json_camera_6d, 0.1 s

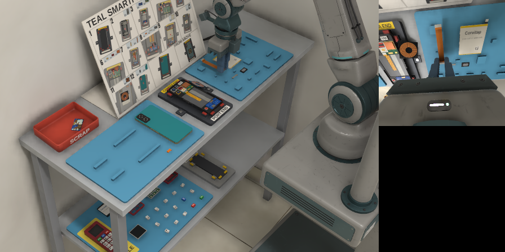R 103 -184 1779, -3 73 69, 62 -52 58, 13. Base. Camera 1134, 4 -72 -69
{"arm": {"position": [0.103, -0.184, 1.779], "rotation": [-0.785, -0.445, 0.432, 0.619, -0.525, 0.585], "gripper": 0.013}, "base": [0.000, 0.000, 0.000]}

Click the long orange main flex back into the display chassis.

{"arm": {"position": [0.091, -0.160, 1.742], "rotation": [-0.785, -0.444, 0.432, 0.619, -0.524, 0.585], "gripper": 0.009}, "base": [0.000, 0.000, 0.000]}
